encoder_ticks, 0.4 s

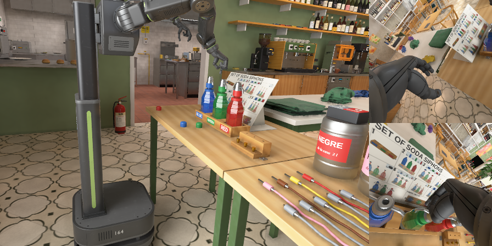R joints 114 39 -129 111 59 -64 102, 553 -188 1030, 0 -1 -100, 94 -34 0, 0, tips 17 37 67, 15 40 104, 5 36 62, -9 34 56, -19 32 50. L joints 124 66 -110 99 102 -62 6, 543 300 1204, 0 -1 -100, -90 44 0, 44, tips 13 -11 104, 20 -68 106, 6 -67 105, -9 -34 56, -18 -33 50. Torso joints 791. Base. Camera -160 -1330 1123, 40 88 -28, 92 -40 5
3344,2491,582,3307,2715,1317,3210,0,17,37,67,15,40,104,5,36,62,-9,34,56,-19,32,50,3460,2800,798,3169,3205,1339,2113,44,13,-11,104,20,-68,106,6,-67,105,-9,-34,56,-18,-33,50,791,0,0,2048

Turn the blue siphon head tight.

3310,2499,615,3292,2693,1431,3032,0,18,37,68,14,40,105,5,36,62,-8,34,56,-19,33,50,3460,2800,798,3170,3205,1340,2113,44,13,-10,104,20,-68,106,5,-68,105,-9,-34,55,-18,-33,49,792,0,0,2048
